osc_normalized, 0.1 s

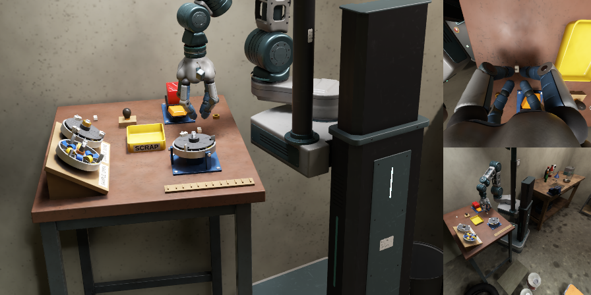R 205 323 66, 0 0 -100, 91 42 0, 24, tips 0 -21 158, 21 0 157, 0 22 158, -21 0 158. Base. Camera -1363 1110 714, 81 -44 -40, -49 -87 -3

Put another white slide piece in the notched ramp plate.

[0.001, -0.001, -0.013, 0.000, 0.000, 0.000, 0.69, 0.000, 0.000, 0.000, 0.000, 0.000, 0.000, 0.000, 0.000, 0.000, 0.000, 0.000, 0.000, 0.000, 0.000, 0.000]
